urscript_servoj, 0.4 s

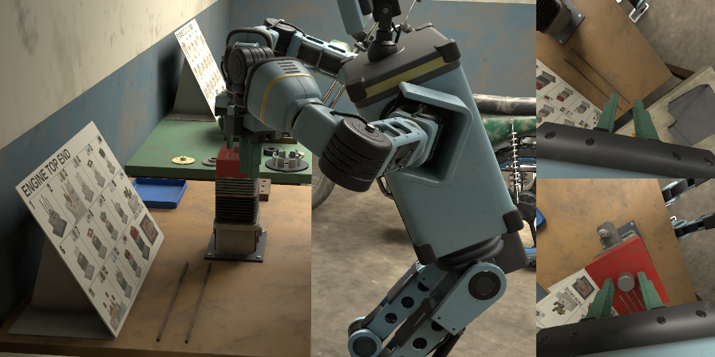R joints 135 16 -96 100 107 -86 8, 442 -10 267, 0 1 -100, -96 26 0, 38. L joints 129 69 -78 122 -73 108 -91, 390 332 315, 0 1 -100, -55 83 0, 25. Torso joints 411. Base. Camera 292 1693 760, 4 -95 -32, -100 -6 3
servoj([2.3538, 0.2736, -1.6717, 1.7445, 1.8758, -1.5003, 0.1420]) # right
rq_move(167) # right
servoj([2.2542, 1.2108, -1.3647, 2.1230, -1.2748, 1.8838, -1.5869]) # left
rq_move(197) # left
set_torso([0.411])
set_base([0.000, 0.000, 0.0000])

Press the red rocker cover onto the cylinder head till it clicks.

servoj([2.3937, 0.3740, -1.6514, 1.8156, 1.9126, -1.5367, 0.1709]) # right
servoj([2.2530, 1.2101, -1.3655, 2.1241, -1.2755, 1.8828, -1.5853]) # left
